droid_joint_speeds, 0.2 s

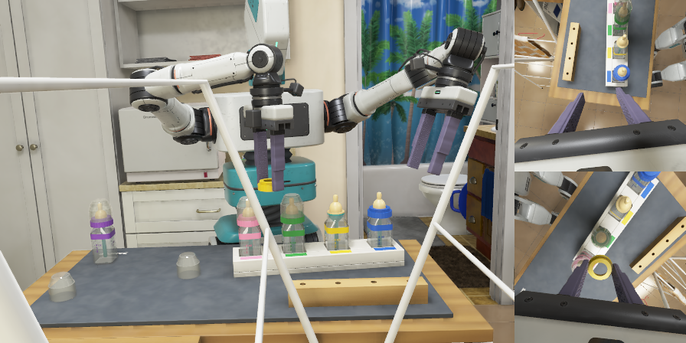R joints 112 23 -94 79 -71 99 -50, 498 -109 1071, 0 -1 -100, 96 29 -1, 52. L joints 118 29 -115 53 134 -90 111, 584 204 1095, 0 -34 -94, -100 1 0, 70. Torso joints 344. Base. Camera 1483 -352 1285, -96 21 -18, 22 97 -5

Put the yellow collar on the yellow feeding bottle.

[-0.08, -0.68, 0.10, -0.47, -0.01, -0.03, -0.17, 0.62, 0.00, 0.00, 0.00, 0.00, 0.00, 0.00, 0.00, 0.45, 0.000, 0.000, 0.000, 0.00]
